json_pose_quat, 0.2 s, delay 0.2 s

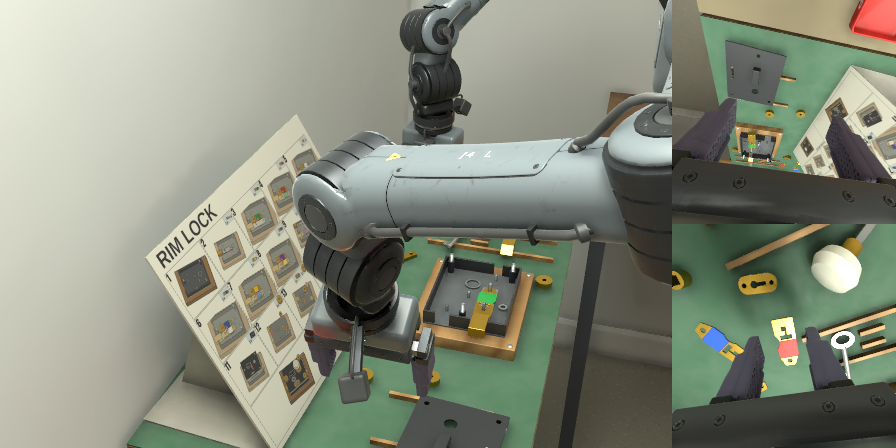R 408 -280 55, 0 0 -100, -98 19 1, 45. L 321 378 207, 1 -38 -93, 100 0 1, 94. Base. Camera 124 1078 826, 27 -81 -52, -95 -31 -2
{"right": {"position": [0.408, -0.280, 0.055], "rotation": [0.001, 0.637, -0.771, -0.003], "gripper": 0.045}, "left": {"position": [0.321, 0.378, 0.207], "rotation": [0.141, 0.693, 0.695, -0.132], "gripper": 0.094}, "base": [0.000, 0.000, 0.000]}

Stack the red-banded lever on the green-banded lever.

{"right": {"position": [0.409, -0.281, 0.024], "rotation": [0.000, 0.638, -0.770, -0.003], "gripper": 0.041}}
